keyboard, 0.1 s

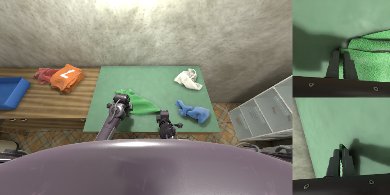R 106 697 294, -1 57 82, 1 82 -57, 4. L -129 713 290, 0 100 7, -1 -7 100, 7. Base. Head 0 60. Camera 730, 0 87 50, 100 0 0

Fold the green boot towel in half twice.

R> x4 L> w1 x5
